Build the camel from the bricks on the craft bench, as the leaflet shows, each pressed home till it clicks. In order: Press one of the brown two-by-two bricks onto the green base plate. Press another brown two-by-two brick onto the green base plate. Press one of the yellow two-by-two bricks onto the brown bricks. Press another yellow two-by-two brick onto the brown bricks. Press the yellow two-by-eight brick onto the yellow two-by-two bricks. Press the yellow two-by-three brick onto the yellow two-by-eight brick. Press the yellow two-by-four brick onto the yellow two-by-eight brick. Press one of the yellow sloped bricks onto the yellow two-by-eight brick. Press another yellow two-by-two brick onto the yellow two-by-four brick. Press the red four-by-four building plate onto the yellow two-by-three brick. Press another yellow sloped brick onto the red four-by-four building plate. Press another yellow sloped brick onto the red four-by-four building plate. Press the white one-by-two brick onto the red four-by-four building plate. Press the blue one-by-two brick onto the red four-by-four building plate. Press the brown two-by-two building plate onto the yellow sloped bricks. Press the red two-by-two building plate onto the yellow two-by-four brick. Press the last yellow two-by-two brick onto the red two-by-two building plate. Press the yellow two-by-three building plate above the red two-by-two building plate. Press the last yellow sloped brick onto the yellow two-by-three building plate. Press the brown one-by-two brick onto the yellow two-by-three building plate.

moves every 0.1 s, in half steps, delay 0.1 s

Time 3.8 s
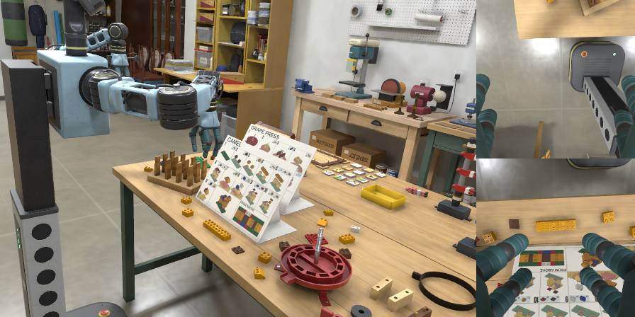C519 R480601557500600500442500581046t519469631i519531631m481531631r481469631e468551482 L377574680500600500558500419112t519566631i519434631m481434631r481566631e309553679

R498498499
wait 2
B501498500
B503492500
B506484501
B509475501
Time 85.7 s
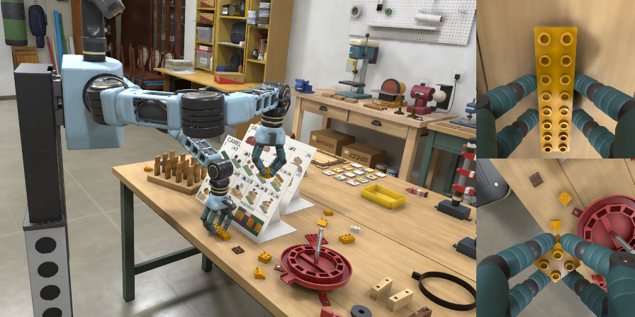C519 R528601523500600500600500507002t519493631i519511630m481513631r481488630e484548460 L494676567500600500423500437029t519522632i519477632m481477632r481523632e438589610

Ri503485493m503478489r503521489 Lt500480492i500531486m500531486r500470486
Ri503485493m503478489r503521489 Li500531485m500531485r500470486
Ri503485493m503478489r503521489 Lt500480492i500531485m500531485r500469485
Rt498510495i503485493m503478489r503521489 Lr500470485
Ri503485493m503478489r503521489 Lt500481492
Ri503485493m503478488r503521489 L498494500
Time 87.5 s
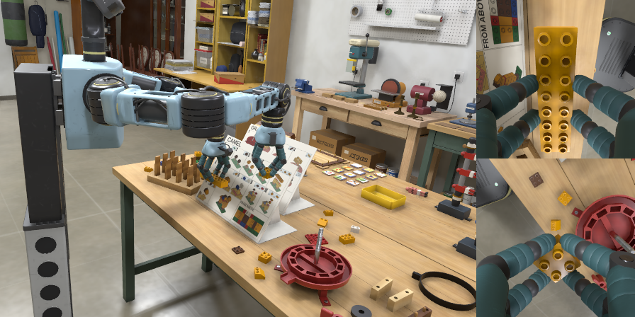C519 R528601523500600500600500507002t518493631i519511630m481514631r481488630e484548460 L487628580501600499423500437025t519520630i519479631m481479631r481521631e437570637

Ri503485493m503477488r503522489 L465398562
Ri503485493m503477488r503522489 L471438552502500501500
Ri503485493m503477488r503522489 L478476538
Ri503485493m503477488r503522489 L487498522
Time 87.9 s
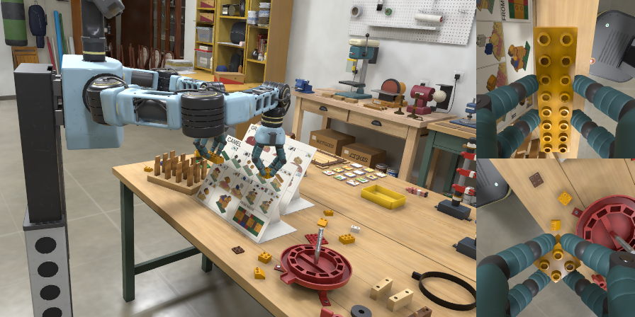C519 R528601523500600500600500507002t518493631i519511630m481514631r481488630e484548460 L482613589501600500423500437025t519520630i519479631m481479631r481521631e432562646

Ri503485493m503477488r503522489
Ri503485493m503477488r503522489
Ri503485493m503477488r503522489
Ri503485493m503476488r503522489
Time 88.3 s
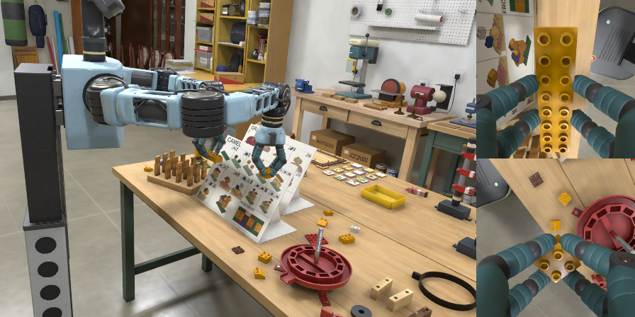C519 R528601523500600500600500507002t518493631i519511630m481514631r481488630e484548460 L481613591500600500423500437025t519520630i519479631m481479631r481521631e430562648

Ri503485493m503476488r503522489
Ri503485493m503476488r503522489
Ri503485493m503476488r503522488 B502501505
Ri503485493m503476488r503522488 B507503514
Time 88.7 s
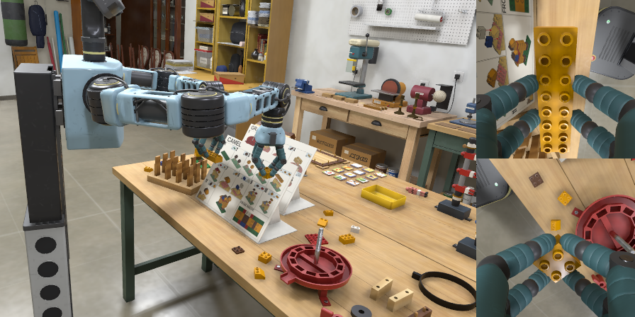C519 R528601523500600500600500507002t518493631i519511630m481514631r481488630e484548460 L481613591500600500423500437025t519520630i519479631m481479631r481521631e430562648

Ri503485493m503476488r503522488 L499500502t499481493 B512505524
Ri503485493m503476488r503522488 B516508533
Ri503485493m503476487r503522488 B520510542
Ri503485493m503476487r503522488 B524512551
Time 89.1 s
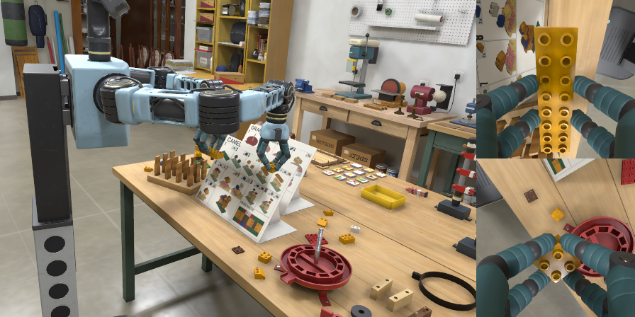C519 R533601538500600500599500515002t518493631i519511630m481514631r481488630e492548470 L481613603500600500428500431025t518521630i519479631m481479631r481521631e427562654

Ri503485493m503476487r503522488 B527514558
Rt499509496i503485493m503476487r503522488 B530516565
Ri503485493m503476487r503522488 B533517570
Rt499510496i503485493m503477488r503521489 B535518575
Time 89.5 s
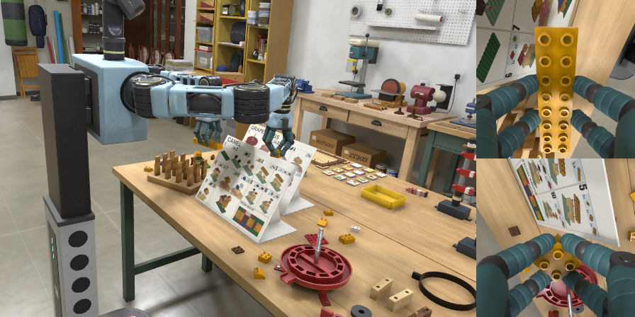C519 R540601576500600500594500533003t519492631i519512630m481513630r481489630e511548499 L477613630500600500442500419025t518521630i519479631m481479631r481521631e415562670

Ri503484493m503478489r503521489 B537519578
Ri503484493m503478489r503521489 B538520581
Rt498511495i503484493m503478489r503521489 B538520582
Ri503484493m503478489r503521489 B537520581
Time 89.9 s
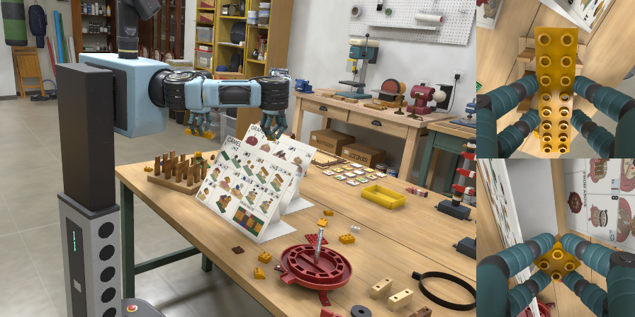C519 R539601626500600500584500554003t519492631i519512630m481512630r481489630e528548543 L465613663500600500462500407025t518521630i519479631m481479631r481521631e395562687

Ri503484493m503478489r503521489 B537520579
Ri503484492m503478489r503521489 B536519577
Ri503484492m503478489r503521489 B534518573
Ri503484492m503478489r503521489 B532516568
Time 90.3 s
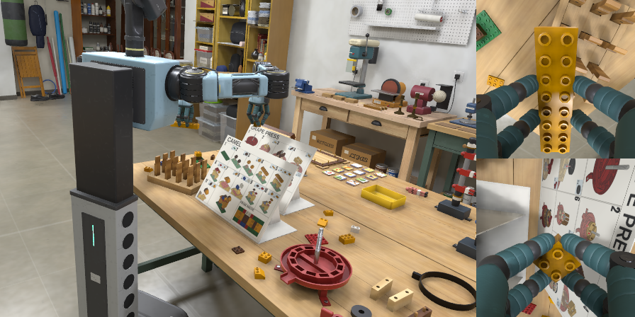C519 R525601674500600500569500572003t519492631i519512630m481512630r481489630e534548591 L445613693500600500485500401025t518521630i519479631m481479631r481521631e371562700

Ri503484492m503478489r503521489 B529515562
Ri503484492m503478489r503521489 B525513555
Ri503484492m503478489r503521489 B522511547
Ri503484492m503478489r503521489 B518509538
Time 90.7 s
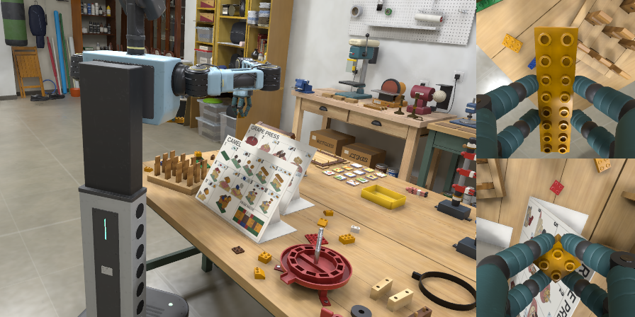C519 R508601707500600500555500584003t519492631i519512630m481512630r481489630e531548629 L425613712500600500503500400025t518521630i519479631m481479631r481521631e351562705

Ri503484492m503478489r503521489 B514507529
Ri503484492m503478489r503521489 B509504519
Ri503484492m503478489r503521489 B504501509
Ri503484492m503478489r503521489
